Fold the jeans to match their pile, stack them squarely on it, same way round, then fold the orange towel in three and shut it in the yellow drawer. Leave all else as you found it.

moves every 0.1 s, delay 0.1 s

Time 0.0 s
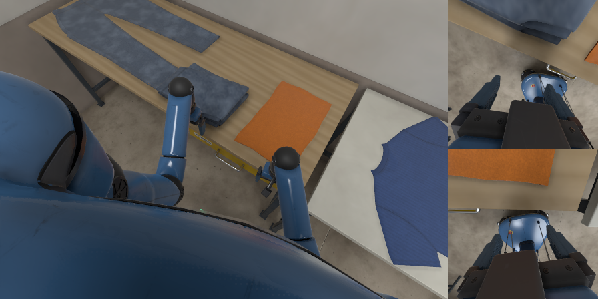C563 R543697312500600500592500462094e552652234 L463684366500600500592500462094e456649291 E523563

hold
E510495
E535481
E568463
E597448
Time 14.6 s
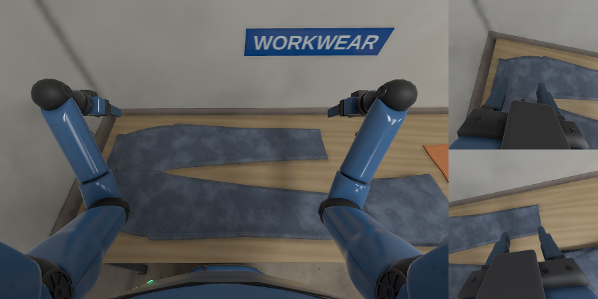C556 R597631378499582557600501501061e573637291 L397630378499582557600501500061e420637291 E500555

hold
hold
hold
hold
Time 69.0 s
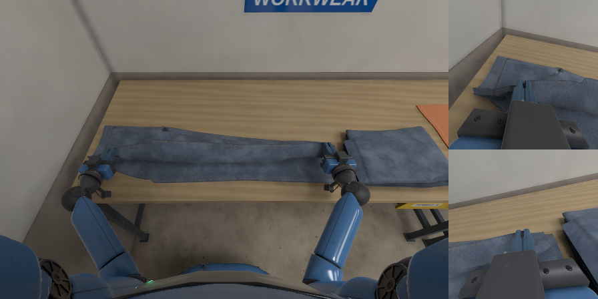C555 R597661367500523597600500500005e551655244 L389664364500527596600501500005e442655247 E500555

R503495489505501500500 L497490500508499501500
R503496494 L497494500
R502497498501501499500
hold
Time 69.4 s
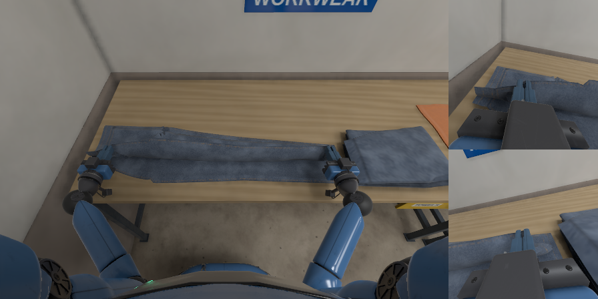C555 R597660364500518598600500500005e550655241 L389660364500518598600501500005e442655247 E500555

hold
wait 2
R504502489500501499540 L496502489501498500540
R505505479500501499540 L494504480501498500540
R506504480501501500540 L494503481500499501540
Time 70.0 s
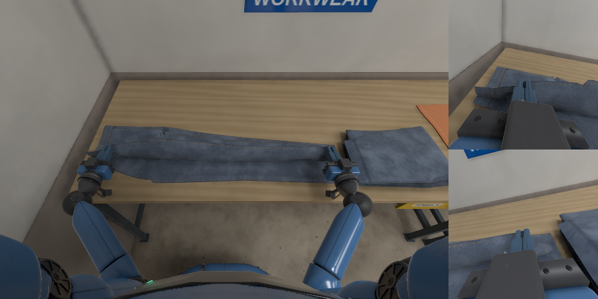C555 R597660362499518598600500501005e549655240 L389661362500517598600500500005e443655245 E500555

R505501488501501500540 L495501487500499501540
R501502495500501500537 L499502494500499500535
L500501499500500500500
R500500500
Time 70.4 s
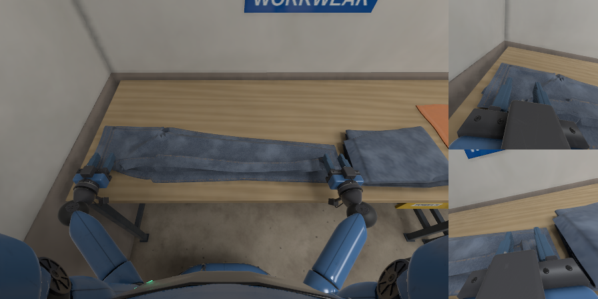C555 R599662356501517598600500499045e546654238 L387662356499517598600501501052e446655244 E500555

hold
hold
hold
hold
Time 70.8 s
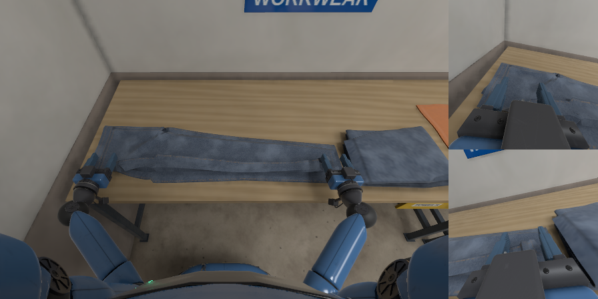C555 R599662356501517598600500499061e546654237 L387662356499517598600501501061e445655243 E500555

hold
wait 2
L499500499
hold
L500500499
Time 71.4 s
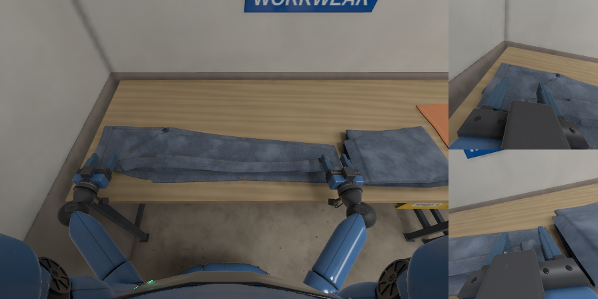C555 R599662356501517598600500499061e546654237 L387662356499517598600501501061e445655243 E500555

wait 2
R500499500
R500495500e500495500 L500495500e500495500
R500487500e500487500 L500487500e500487500
R500479500e500481500 L500479500e500481500
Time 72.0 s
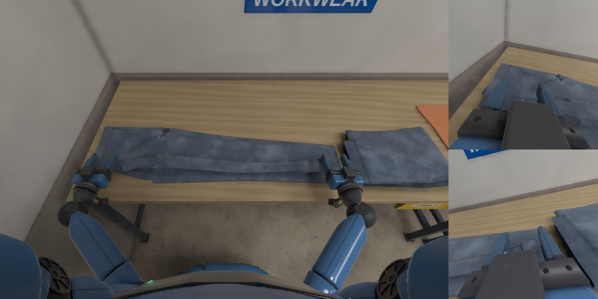C555 R599661356501517598600500499061e546655237 L387662356499517598600501501061e446656243 E500555

R500475500e500479500 L500475500e500479500
R500474500e500479500 L500474500e500479500
R500477500e500479500 L500477500e500479500
R500480500e500479500 L500480500e500479500
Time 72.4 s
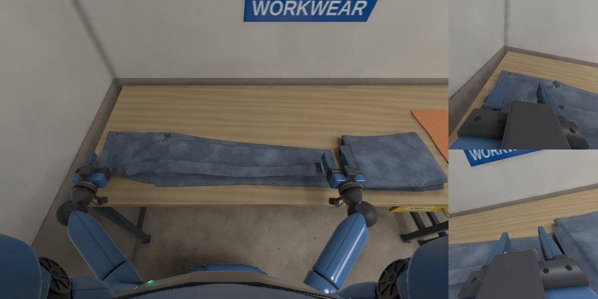C555 R599660356501517598600500499061e546656238 L387660356499517599600501501061e445656243 E500555

R500485500e500479500 L500485500e500479500
R500492500e500487500 Le500487500
hold
hold
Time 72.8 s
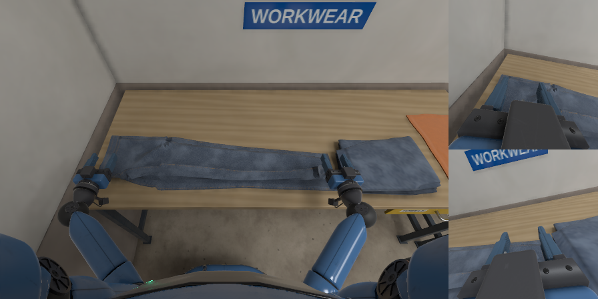C555 R599662356501517598600500499061e546654238 L387663356499517598600501501061e445655243 E500555

hold
hold
R496501503496499500533 L504500504496500500533
R491502507492499500500 L508501509492500500500
R486503512488500500500 L512503514488500500500
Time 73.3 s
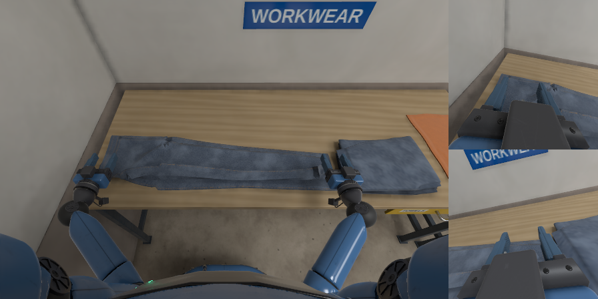C555 R597662357500521598600500500061e547654238 L388663357499521598600501501062e445655244 E500555

R483504515484500500500 L516504517484500500500
R481505514482500500500 L518504517482500500500
R480505513482500500500 L518504516482500499500
R479505512482499500500 L518504515482500499500
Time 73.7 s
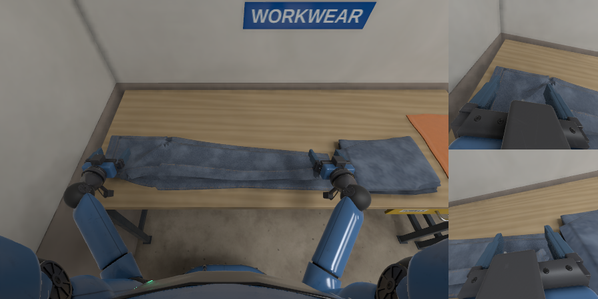C555 R591664362500541591600500500093e550655241 L394664364499541591600501501094e442655247 E500555

R479505511482499500500 L519504514482500500500
R479505510482500500500 L519504513482500500500
R478506509482500500500 L519504513482500500500
R477506508482499500500 L520505511482500500500
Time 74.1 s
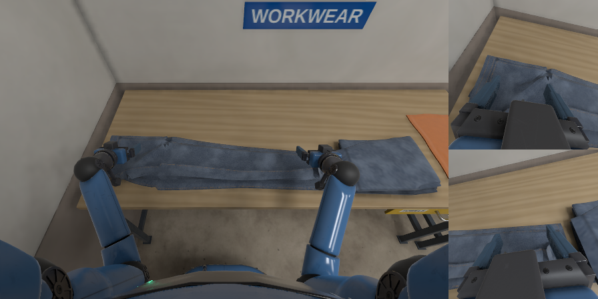C555 R582666367500564577600499500094e555655251 L402666370499564577600500501094e438654257 E500555

R477505507482499501500 L521505510482500499500
R476506505482500501500 L521504509483501499500
R475507504483500500500 L522505508483501500500
R474508503483499500500 L522508506482500500500
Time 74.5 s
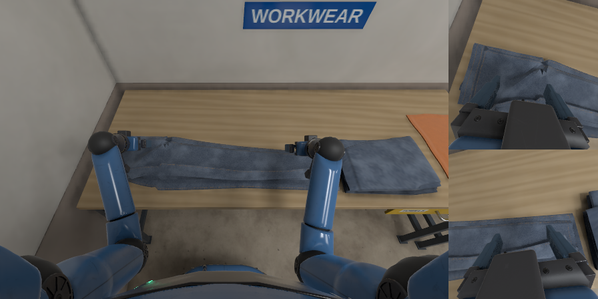C555 R571669370500582557600500500094e557653265 L411668375499582558600500501094e435650271 E500555

R474510503482499500500 L523510506482500500500
R473513502482500500500 L523513506482500500500
R472516502482500500500 L524515505482500500500
R472518501482500500500 L524517504483500499500
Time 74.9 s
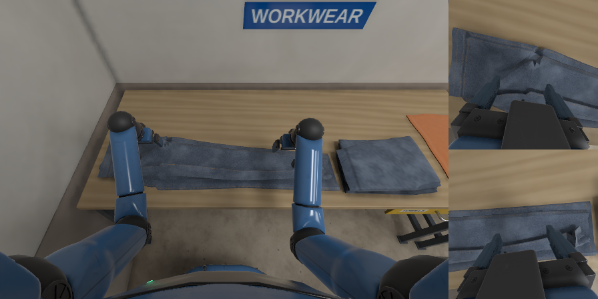C555 R558674371500595530600499501094e554647281 L422674378499595530600501501094e437644288 E500555

R471518500483500500500 L524518503483500499500
R470519499483500501500 L525520503482500500500
R471519499483500501500 L525520503483500500500
R476516499486500500500 L520516501487500500500
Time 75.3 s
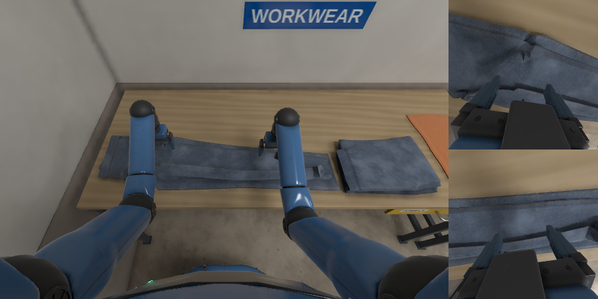C555 R547682372500600507600499501094e550643290 L432682379500600507600500501094e440638297 E500555

R482511499490500500500 L514511500491500500500
R491505499 L507505499495500500500
L503500499
R500499499500500500500
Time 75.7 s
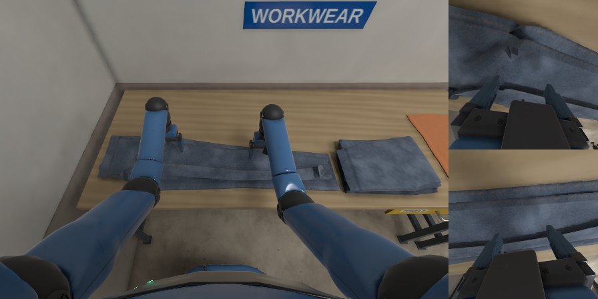C555 R539687371501600491600499500094e547638297 L438687379500600491600501501094e442632304 E500555

hold
R500500500
hold
hold
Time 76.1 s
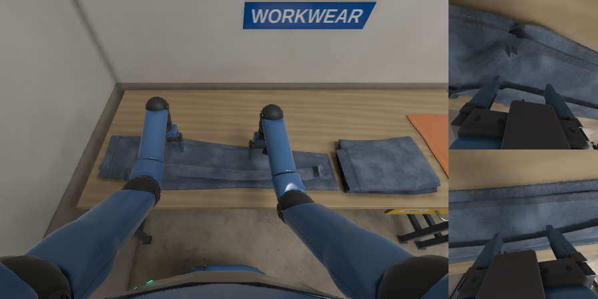C555 R539687371501600491600499500094e547638297 L439687380500600491600501501094e442632305 E500555

R501503500 L500504500
R503508499 L500509499
R504512498500500501500 L500513498500501499500
R504514497 L500515497
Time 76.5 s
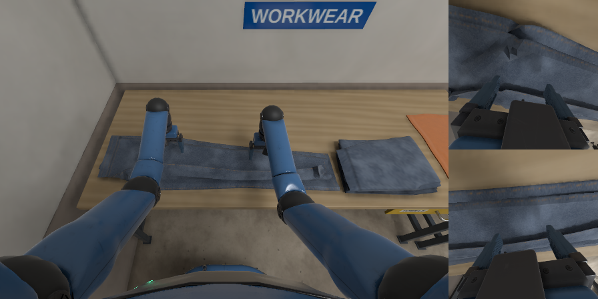C555 R540690371501600491600499500094e547638297 L439690379500600491600500501094e442632305 E500555

R504515496 L500515496
R503514494 L500514495
R502512493 L500512494
R501510492 L500510492
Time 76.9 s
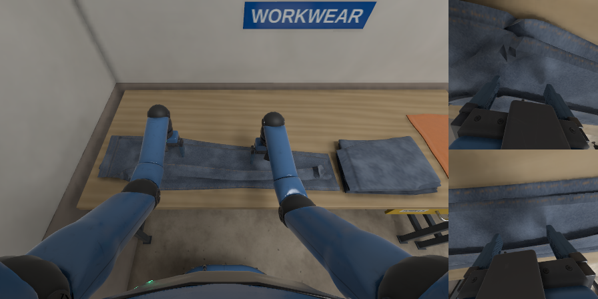C555 R541696369500600491600500501094e548640294 L439696378500600491600500500094e442634303 E500555

R501507490 L500508489
R501505487 L500505487
R500503486 L500502485
R500501486 L500500485
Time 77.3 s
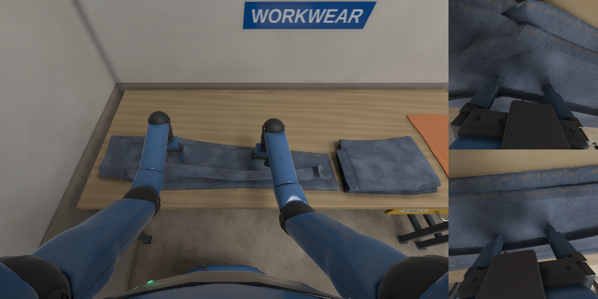C555 R541699365500600491600500501094e548642290 L439699373500600491600500500094e442637299 E500555

R500499487 L500500485
R500500487 L500500484
R500500487 L500500484
R500500488 L500500484
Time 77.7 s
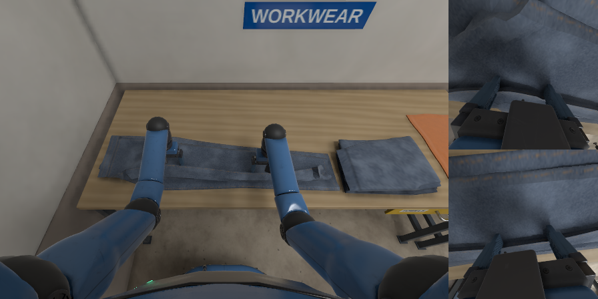C555 R542700359500600491600500500094e549646283 L439699366500600492600500500094e442642290 E500555

R500500487 L500500484
R500499488 L500500484
R500500490 L500500487
R500500494 L500500490
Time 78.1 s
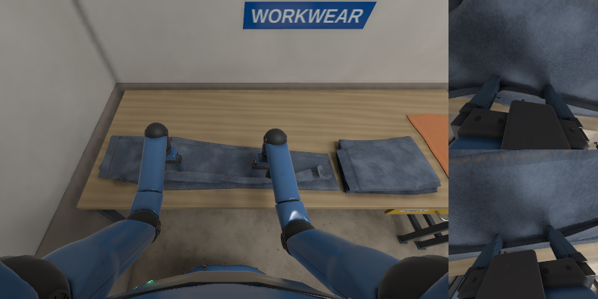C555 R542699354500600491600500500094e549648280 L439699360500600492600500500094e443645285 E500555

R500500497
R500500499
hold
hold
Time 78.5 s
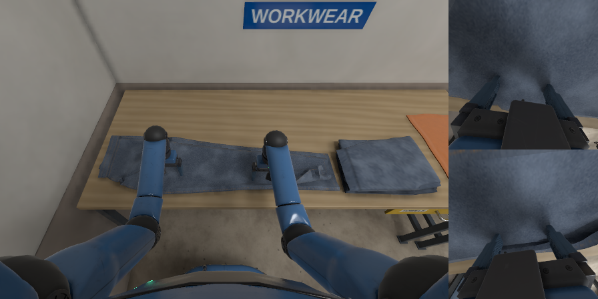C555 R542699352500600491600500500094e549648278 L439699357500600492600500500094e443646283 E500555

hold
hold
hold
R499500499
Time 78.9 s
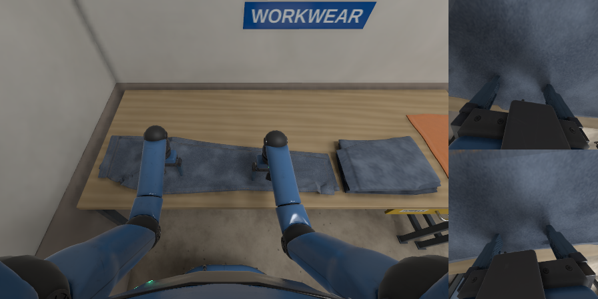C555 R542699352500600491600500500094e549648278 L439699357500600491600500500094e443646283 E500555

hold
hold
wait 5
L500500499
R500498500500500500490 L500499499500500500490
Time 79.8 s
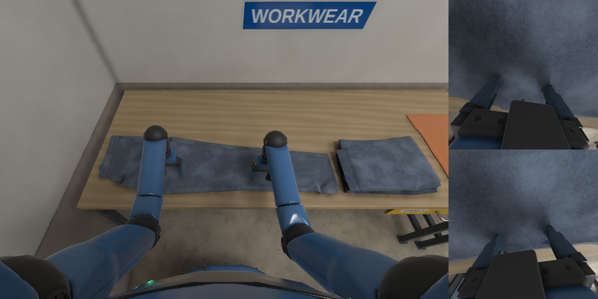C555 R541699352500600491600500500094e549649278 L439699357500600491600500500094e443646283 E500555

R502491500501500500490 L499491500500500500490
R505481501502500500490 L498482501501500500490
R509475502502500500500 L495475501503500500500
R513474502502500500465 L492472501503500500471
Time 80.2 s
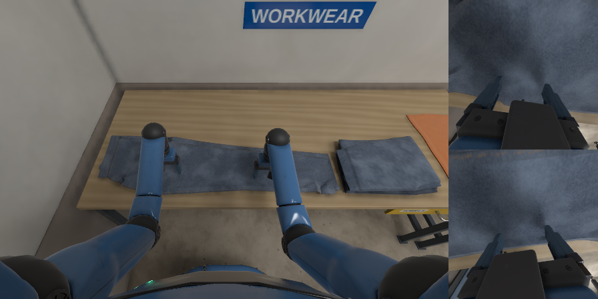C555 R543694352500600493600500501084e549649277 L438694358500600493600500500084e442646283 E500555

R516481502502500502500 L488474501502500500500
R519489503501500503500 L486478502502500500500
R522494503501500503500 L483482504502500500500
R524495503501500504500 L480484505502500500500
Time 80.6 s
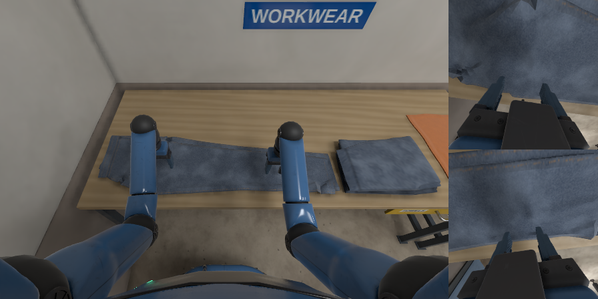C555 R552686354496600496600504501052e553648279 L431683359501600497600499500061e440646284 E500555

R527496503501500504500 L477484505502500501500
R530496503501500503500 L474485506503500501500
R533496503501500503500 L471487507503500500500
R535496503501500503500 L468488507502500500500
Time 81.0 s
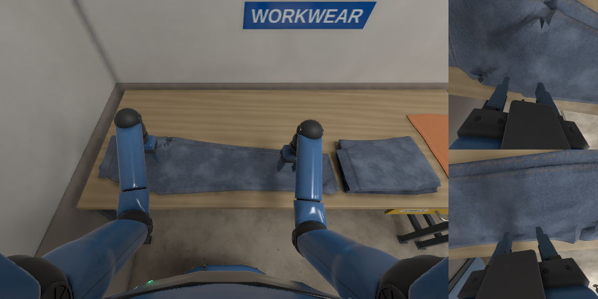C555 R565685355490599497600510501052e558647281 L420676361500600501600500500057e436644287 E500555

R538497504501500503500 L465488508502500500500
R541498504501500503500 L462489508502500500500
R545498504501500503500 L458491509502500500500
R547498504501500503500 L456493510503500501500
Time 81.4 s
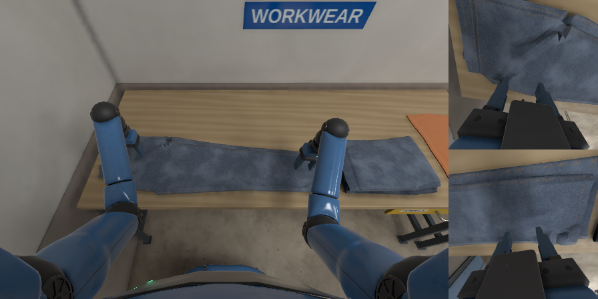C555 R580684357486599499599514501052e564646283 L406672364501600504600499500057e430641290 E500555

R550498504501500503500 L453494511503499501500
R551499504501501503500 L452495511502499500500
R544499503500501503500 L458497510502500500500
R533499503500500502500 L469498507
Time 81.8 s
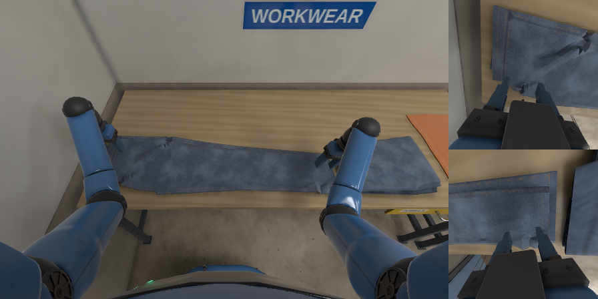C555 R602683359480598500598520500052e575640289 L385670369501600507600499501057e420635296 E500555

R518499502 L483499504
R506499500 L494499501501500501500
hold
hold
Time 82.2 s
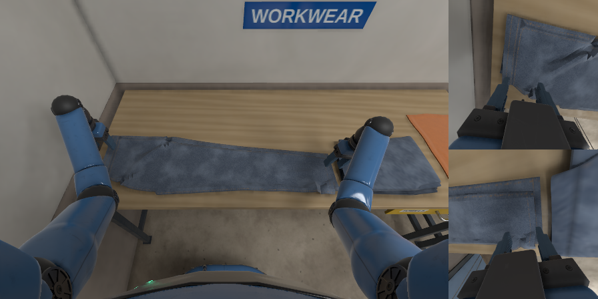C555 R609683359479598500598521501052e580637291 L379670370500600508600500500057e415631298 E500555

R500505500501500499500
R501510500500500497500
R501516499500500496500
R501519499500500495500
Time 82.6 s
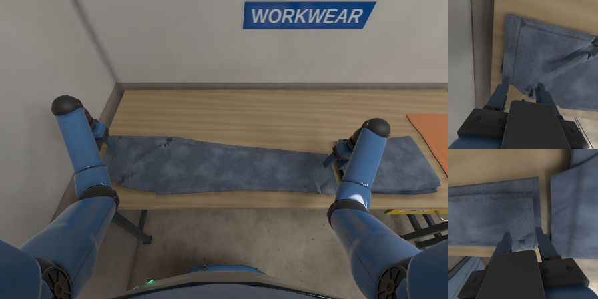C555 R609686359482598500598518501052e580637291 L379670370500600509600500500057e416632298 E500555

R501521499500500494500 L500500500
R502520500501500494500
R501517500501500496500
R501512500500500497500
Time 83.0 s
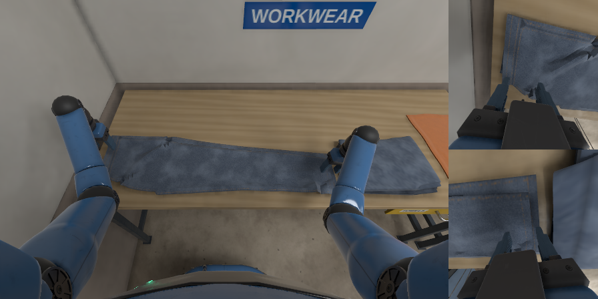C555 R610696359490599500599510501052e577640289 L379670371500600509600500500057e416632298 E500555

hold
R500501499
hold
R500500500
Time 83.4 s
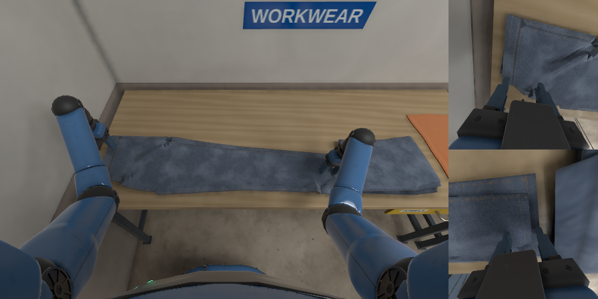C555 R610698359491600500600509501052e576640289 L379670371500600509600500500057e416632298 E500555

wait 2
R500501500
hold
R500501499
R500501499
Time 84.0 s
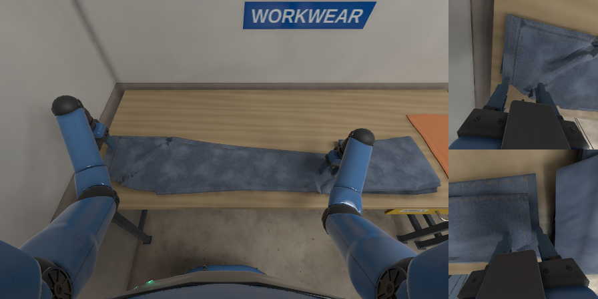C555 R610698359491600500600509501052e576640289 L379670371500600509600500500057e416632298 E500555

R500501500
R500501500
R500501500
R500502500
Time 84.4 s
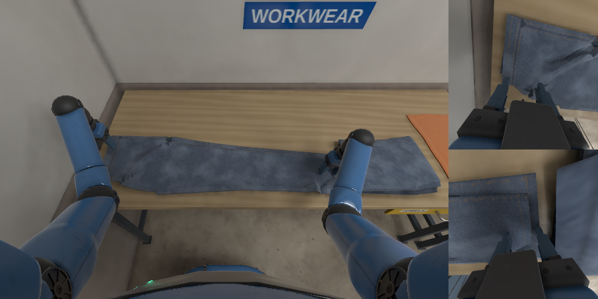C555 R610699359491600500600509501052e576640289 L379670371500600509600500500057e416632298 E500555

hold
R500501500
R500501500
R500502500
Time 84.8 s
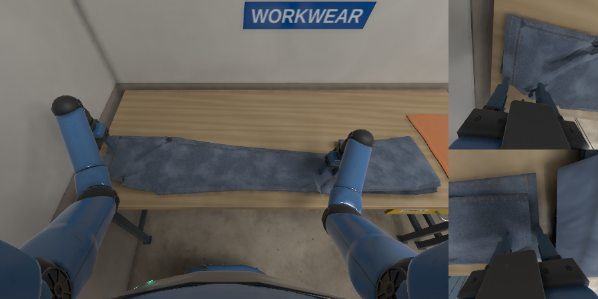C555 R610699359491600500600509501052e576640289 L379670371500600509600500500057e416632298 E500555

R500503500
R500503499
R500503499
R500504500
